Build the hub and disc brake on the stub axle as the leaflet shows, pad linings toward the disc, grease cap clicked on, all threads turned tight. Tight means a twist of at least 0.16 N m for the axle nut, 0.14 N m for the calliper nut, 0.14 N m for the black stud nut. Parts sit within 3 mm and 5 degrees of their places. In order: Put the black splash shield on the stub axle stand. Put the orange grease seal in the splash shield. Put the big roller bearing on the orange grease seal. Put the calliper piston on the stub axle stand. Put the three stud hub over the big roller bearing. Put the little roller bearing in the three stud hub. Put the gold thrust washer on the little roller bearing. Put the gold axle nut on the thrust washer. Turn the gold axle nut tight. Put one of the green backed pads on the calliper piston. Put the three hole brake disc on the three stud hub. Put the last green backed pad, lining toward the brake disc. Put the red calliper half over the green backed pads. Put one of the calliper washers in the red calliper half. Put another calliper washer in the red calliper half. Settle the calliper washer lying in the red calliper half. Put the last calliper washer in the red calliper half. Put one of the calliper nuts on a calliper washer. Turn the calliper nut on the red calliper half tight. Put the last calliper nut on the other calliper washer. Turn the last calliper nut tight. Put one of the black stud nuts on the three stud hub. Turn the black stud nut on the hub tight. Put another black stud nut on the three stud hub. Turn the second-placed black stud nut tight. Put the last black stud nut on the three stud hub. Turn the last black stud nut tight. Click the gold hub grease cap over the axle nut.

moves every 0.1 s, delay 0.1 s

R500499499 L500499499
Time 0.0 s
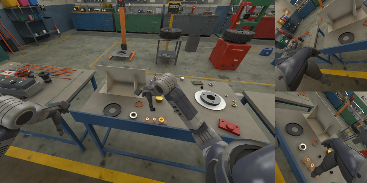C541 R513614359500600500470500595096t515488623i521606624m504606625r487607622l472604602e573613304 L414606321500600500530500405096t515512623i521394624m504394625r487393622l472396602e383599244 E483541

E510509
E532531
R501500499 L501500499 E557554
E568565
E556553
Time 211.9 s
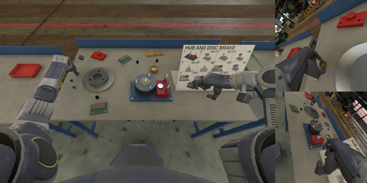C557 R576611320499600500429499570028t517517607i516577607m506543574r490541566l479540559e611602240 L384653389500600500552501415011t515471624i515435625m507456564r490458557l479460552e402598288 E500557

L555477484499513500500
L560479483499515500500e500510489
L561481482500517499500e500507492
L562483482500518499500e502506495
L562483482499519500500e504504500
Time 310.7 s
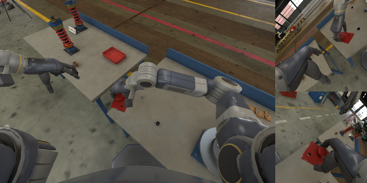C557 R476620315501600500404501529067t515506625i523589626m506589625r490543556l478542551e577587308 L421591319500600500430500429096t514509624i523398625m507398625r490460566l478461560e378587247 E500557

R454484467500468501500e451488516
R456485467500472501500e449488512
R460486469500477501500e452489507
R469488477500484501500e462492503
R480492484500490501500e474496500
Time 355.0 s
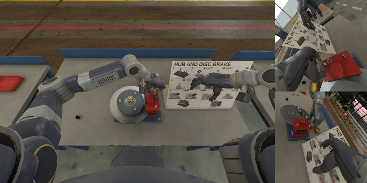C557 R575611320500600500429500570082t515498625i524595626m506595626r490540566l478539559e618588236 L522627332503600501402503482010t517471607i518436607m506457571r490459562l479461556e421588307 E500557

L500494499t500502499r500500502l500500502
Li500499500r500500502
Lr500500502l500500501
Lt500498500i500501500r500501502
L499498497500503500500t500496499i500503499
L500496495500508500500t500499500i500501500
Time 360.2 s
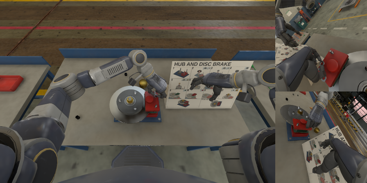C557 R575610320500600500429500570082t515498625i524595626m506595626r490540566l478539559e618588236 L524627326505600498412505546007t518470607i518438608m507457565r491459559l479459553e430587311 E500557

L497498485500484500500e483502494
L496500481500476500500
L496501479500472500500
L497501479500472500500
L498501480500476499500
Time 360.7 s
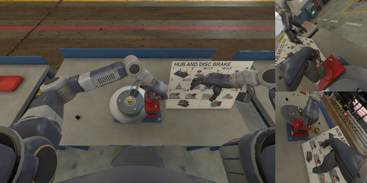C557 R575611319500600500429500570082t515498625i524595626m506595626r490540566l478539559e618588236 L523626318505600500401505514008t518470607i518438608m506456565r490459558l478459553e421589307 E500557

L499500484500483499500
L498500489500489500500
hold
hold
hold
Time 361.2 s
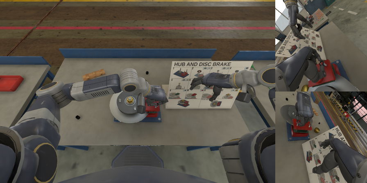C557 R575611320500600500429500570082t515498625i524595626m506595626r490540566l478539559e618589236 L522626311505600501401505486008t518470607i518438608m506456565r490459558l478459553e417592304 E500557

hold
L500500499
L500502499
L500503499
L499503499
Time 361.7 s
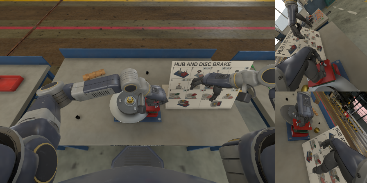C557 R575611320500600500429500570082t515498625i524595626m506595626r490540566l478539559e618588236 L522627311505600501401505486008t518470607i518438608m506456565r490459558l478459553e418592304 E500557

hold
hold
hold
L499501498
L499503498e499498501
L499503499e499498501
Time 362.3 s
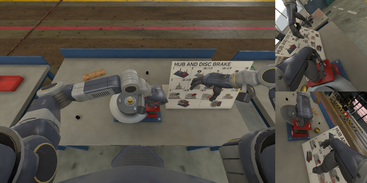C557 R575611320500600500429500570082t515498625i524595626m506595626r490540566l478539559e618588236 L522628311505600501401505486008t518470607i518438608m506456565r490459558l478459553e418593303 E500557

L499503499
Li500503499r500499500
Lt499498499m500500501
Li501504499
hold
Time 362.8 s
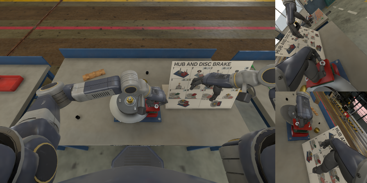C557 R575611320500600500429500570082t515498625i524595626m506595626r490540566l478539559e618588236 L523629311505600501401505486007t517469606i518438608m506456565r490458558l478459553e417592304 E500557

L499500500t500497499i501506498
L499495499t500498499i500504498
L499490499t500499499i500502499m500500501r500500501l501501501
L499489501500502500500t501499500i500501500
L500491504500505500500m500500502r500501502l500501502
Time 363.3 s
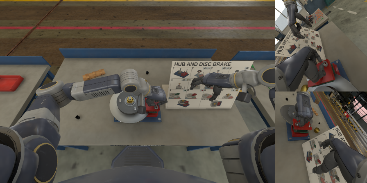C557 R575611320500600500429500570082t515498625i524595626m506595626r490540566l478539559e619588236 L522626311505600501401505486003t517467605i519442607m506456566r490458559l479459553e417592304 E500557

L500495509500510500500t500496501i500503501m500501508r500502507l500502506
L500498507500509500500i500504501
Lt499496501i500504501
L499500499t500497500i501505500
Lt500497500
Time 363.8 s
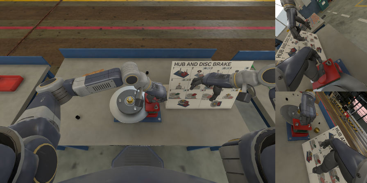C557 R575611320500600500429500570082t515498625i524595626m506595626r490540566l478539559e618588236 L523625314505600500400505497000t517463607i519446608m507457574r490460566l478461559e419589306 E500557

L499499498502501500500t500506500i499491500
L499500495506502499500t499514500i497481499
L499501492511504499500t499515501i497482499
L498502489517506499500
L498502488520507499500t500504499
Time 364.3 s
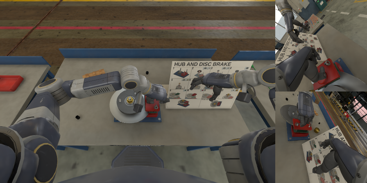C557 R575611320500600500429500570082t515498625i524595626m506595626r490540566l478539559e618588236 L523625313506599512400506503016t516475607i517430607m507457574r490460566l478461559e418589305 E500557

L498501489517506499500
L498500492512504499500
hold
hold
hold
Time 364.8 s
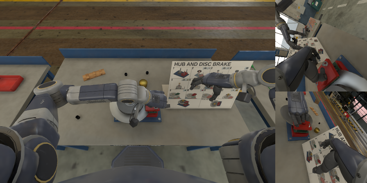C557 R575611320500600500429500570082t515498625i524595626m506595626r490540566l478539559e619588236 L522626310509594533401505511019t517477606i517429607m507457574r490460566l478461559e416591304 E500557

hold
L500506499
L500512499
L499514499e498505496
L499513499e497504496
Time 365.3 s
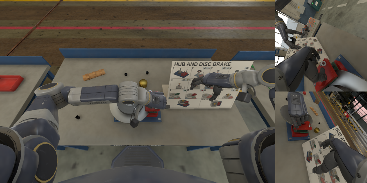C557 R575611320500600500429500570082t515498625i524595626m506595626r490540566l478539559e619588236 L523629310509594533401505511019t517477606i517429607m507457574r490460566l478461559e416592303 E500557

L499508499e498503498
hold
hold
L499499499
hold
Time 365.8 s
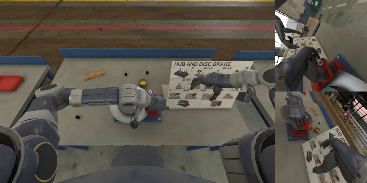C557 R575610320500600500429500570082t515498625i524595626m506595626r490540566l478539559e619588236 L523632310509594533401505511019t516477606i517429607m507457574r490460566l478461559e416593302 E500557

Lt501496501i501504501
hold
Lt501496500i501505500
Li500505500
Lt500498500i500505500
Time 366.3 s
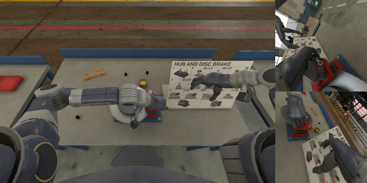C557 R575610320500600500429500570082t515498625i524595626m506595626r490540566l478539559e619588236 L523632310509594533401505511013t517473606i518433608m507457574r490460566l478461559e416593302 E500557

Lt500498500i500505500
Lt500497500i501505500
Lt500497500i501505500
Lt500500499i500501499
Lt500497498i500503498m500500498r500499498l501499498
